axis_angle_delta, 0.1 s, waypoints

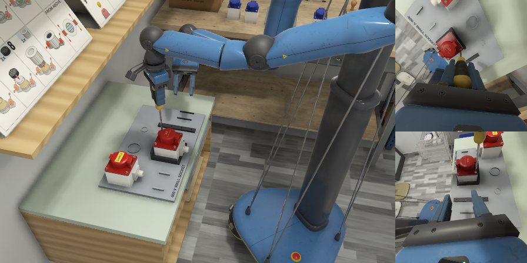R 413 -315 163, 43 64 -64, 83 -55 0, 47. L 539 -241 233, 0 0 -100, 2 -100 0, 30. Base. Camera 868 694 1025, -33 -64 -69, -89 46 -1

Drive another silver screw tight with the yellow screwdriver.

right position: 0.0 0.1 0.0; rotation: 0.44 0.19 0.88 0.4
left position: 0.0 0.1 0.1; rotation: 0.00 0.00 1.00 26.0; gripper: 0.0
base: 0.0 0.0 0.0
